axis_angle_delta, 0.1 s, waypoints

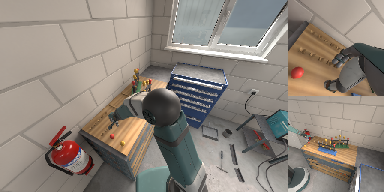R 463 365 140, 2 0 -100, 74 67 1, 48, tips 15 15 124, 24 78 125, 7 78 125. Base. Head -3 41. Camera 24 168 781, 76 -4 -65, -6 -100 0

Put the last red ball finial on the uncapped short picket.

position: -3.9 2.5 -2.3; rotation: 0.06 0.26 0.96 3.9; gripper: 4.8; thumb: 0.0 0.0 0.0; index: 0.0 0.0 0.0; middle: -0.1 0.0 0.0
base: 0.0 0.0 0.0
head: 0.9 0.2
